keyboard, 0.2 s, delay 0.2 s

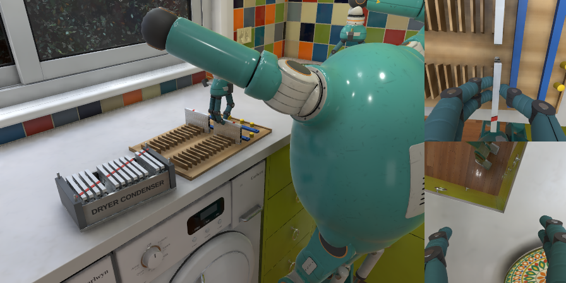R 517 324 1287, -1 100 0, -90 -1 43, 126, tips 0 -75 146, 12 74 147, -12 74 147. L 21 442 1058, -1 100 0, 68 1 74, 5, tips 0 13 145, 12 -9 146, -12 -10 146. Base. Camera 525, -1 45 89, 100 3 0

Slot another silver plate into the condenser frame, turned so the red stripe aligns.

L> a3 r36 s2 q2 x5
